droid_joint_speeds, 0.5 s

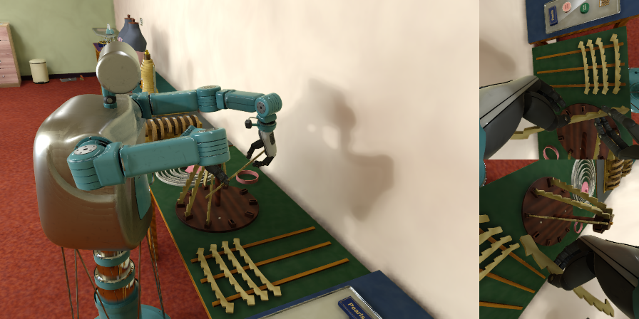R joints 105 -2 -106 110 -126 69 -170, 412 89 292, 67 -29 -68, -2 91 -41, 20, tips 15 30 125, 21 64 125, 4 65 126. L joints 102 8 -84 61 87 -105 22, 509 82 382, -51 41 -75, -70 31 64, 17, tips 15 -31 124, 21 -63 125, 4 -63 126. Torso joints 340. Base. Camera 341 -1077 950, 9 89 -44, 100 -8 4

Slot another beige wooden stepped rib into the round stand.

[0.00, 0.00, 0.00, 0.00, 0.00, 0.00, 0.00, 0.95, 0.000, 0.000, 0.000, 0.000, 0.000, 0.000, 0.000, 0.000, 0.000, -0.17, 0.21, 0.04, 0.23, 0.06, 0.05, 0.01, 0.82, 0.000, 0.000, 0.000, 0.000, 0.000, 0.000, 0.000, 0.000, 0.000, 0.000, 0.000, 0.000, 0.000]
